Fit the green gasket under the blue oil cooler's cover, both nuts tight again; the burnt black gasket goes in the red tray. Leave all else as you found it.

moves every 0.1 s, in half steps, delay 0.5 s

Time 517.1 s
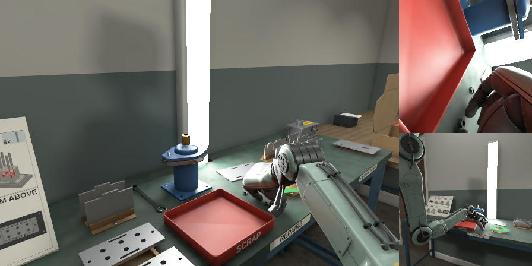C517 R548600409538584539433496574011t522535629i523578631m508552588r486549578e566569285

R505470506483500520500
R505468504483500520500
R503468503483500520500
R503472503484500518500
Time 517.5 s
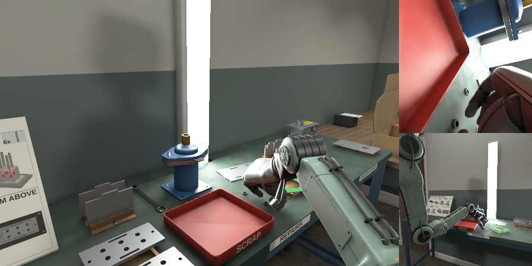C517 R548595409534587536434495575011t522535629i523578631m508552589r486548579e565569287

R503480503488500513500
R502488501491500508500
R500494500
hold
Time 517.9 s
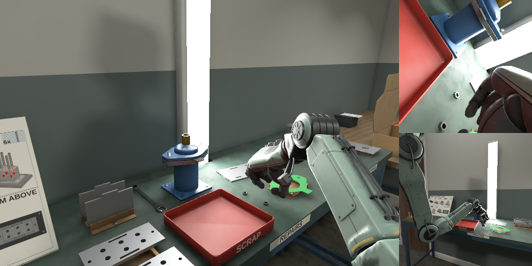C517 R548589409521594526434494575011t522535629i523578631m508552589r486548579e566568295

R500500500
hold
R500500500
Rt500497505i500504505m500500505
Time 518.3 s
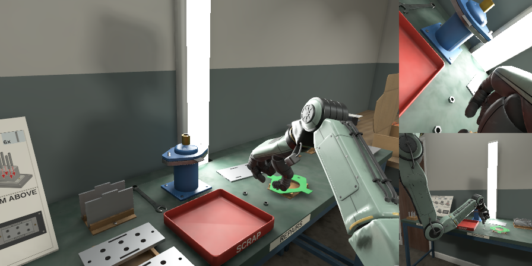C517 R548586409515597520434495575011t522535629i523578631m508552589r486548579e566567300

Rt500485515i499518516m499502523
Rt502466519i501535518m498526549
Rt499463514i508540511m500564553
Rt498472505i506524503m501562534
Rt497485499i506508500m502542510
Rt498492498i502503499m501520500
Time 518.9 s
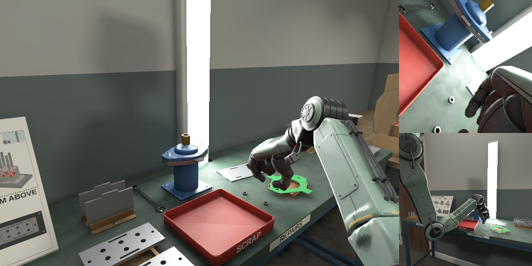C517 R548586409515597520434495575014t522533632i523580635m508552592r486548579e566567301

hold
hold
hold
hold
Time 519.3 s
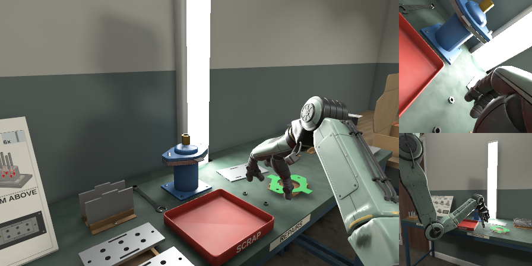C517 R548586409515597520434495575108t521492649i529622650m508616650r486548579e566567301

R488486505499500502500t500506501i501499500m500498500
R474470511497500503500t500510501i501496500m500495500
R457452518494500505500t500512501i500493500m500491500
R443436522492502506500t500511500i500494498m500490500
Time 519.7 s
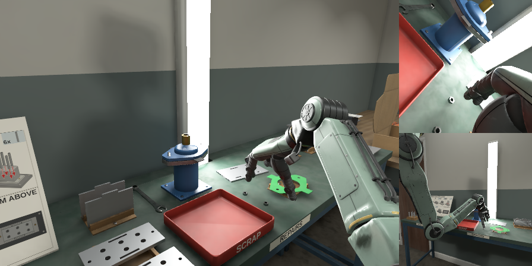C517 R548586409515597520434495575115t520487648i530622650m508625650r486548579e566567301

R435428526492502506500t500510500i500496498m500489500
R433426527492500506500t500511500i500496499m500489500
R432426525492500506500t500511500i500494500m500489500
R431426527494500506500t500511500i500490500m500489500
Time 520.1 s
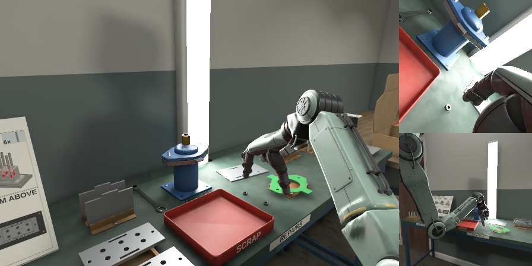C517 R541578412512598517435495576098t520499649i530614652m508618650r486548579e565566307

R428434530494500506500t500510500i500489500m500489500
R421444530491500508500t500509500i500489500m500489500
R415458532491500508500t500508500i500489500m500489500
R412470533494500506500t500508500i500489500m500489500
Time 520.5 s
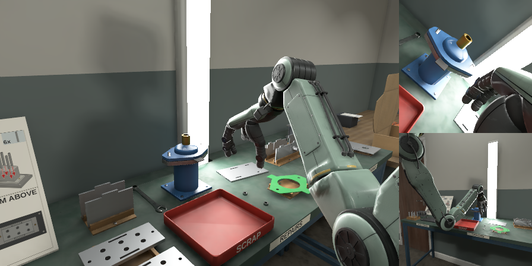C517 R525561417509599511435497576074t520512649i530607650m508604650r486548579e558559323

R419484531494500506500t500508500i500489500m500495500
R431494527494500506500t500502500i500495500m500495500
R450498520t500503500i500495500m500496500
R467500513499500504500t500501499i500498499m500498499
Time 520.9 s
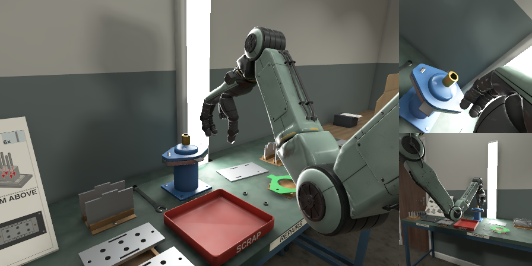C517 R507550424504600504436499577049t520523649i530593650m508590650r486548579e549549337

R486500506t500506499i500496499m500497499r500500498
R497500501t500499500i501500500m501500500r500500501
Rt500502500i500499500m500498500r501500500
Rt500505499i500497500m500497500r500500498
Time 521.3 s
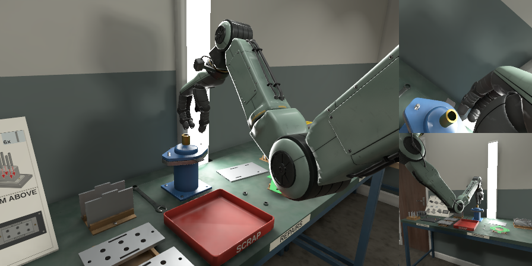C517 R493549429501600500436501577036t520528649i530584650m508584650r486548579e542541344

R500502500t500499500i500500501m500500501r500500501
R493512502502500501500i500501500m500501500r500500501
R487524502m500502500r500500502
R487534500t500499501
